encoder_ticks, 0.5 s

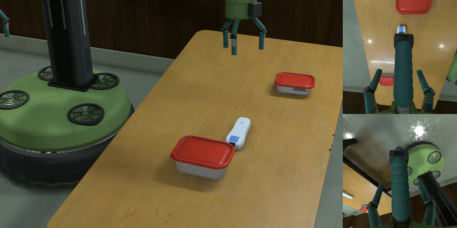R joints 95 5 -90 94 -85 90 -91, 408 66 265, 0 0 -100, 0 -100 0, 102. L joints -28 82 49 43 78 -86 -26, 275 776 256, 24 10 -97, 46 -89 3, 102. Torso joints 434. Camera 1647 1097 951, -79 -30 -54, -35 94 -2
3124,2106,1021,3114,1075,3070,1007,102,1734,2985,2603,2535,2930,1066,1756,102,434

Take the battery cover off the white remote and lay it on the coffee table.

3118,2106,1016,3114,1070,3065,1007,102,1734,2983,2590,2533,2941,1077,1756,102,375
